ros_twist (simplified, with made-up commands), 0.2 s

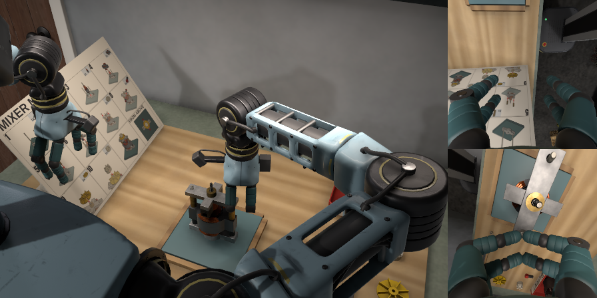R 458 -143 143, 0 0 -100, 96 28 0, 1, tips 19 -9 108, 19 8 108, -19 7 108, -19 -7 108. L 391 193 215, 1 0 -100, -100 6 -1, 74, tips 18 45 131, 19 -45 131, -19 -45 131, -19 45 131. Base. Camera -116 -324 780, 72 27 -64, 34 -94 -1

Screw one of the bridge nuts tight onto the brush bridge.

right_twist: {linear: {x: -0.035, y: 0.006, z: 0.000}, angular: {x: 0.00, y: -0.01, z: -2.12}}
right_gripper: {position: 0.000}
right_thumb: {thumb_x: 0.000, thumb_y: 0.000, thumb_z: 0.000}
right_index: {index_x: 0.000, index_y: 0.000, index_z: 0.000}
right_middle: {middle_x: 0.000, middle_y: 0.000, middle_z: 0.000}
right_ring: {ring_x: 0.000, ring_y: 0.000, ring_z: 0.000}
left_twist: {linear: {x: 0.000, y: 0.000, z: 0.000}, angular: {x: 0.00, y: 0.00, z: 0.00}}
left_gripper: {position: 0.075}
left_thumb: {thumb_x: 0.000, thumb_y: 0.000, thumb_z: 0.000}
left_index: {index_x: 0.000, index_y: 0.000, index_z: 0.000}
left_middle: {middle_x: 0.000, middle_y: 0.000, middle_z: 0.000}
left_ring: {ring_x: 0.000, ring_y: 0.000, ring_z: 0.000}
cmd_vel: {linear: {x: 0.000, y: 0.000}, angular: {z: 0.00}}
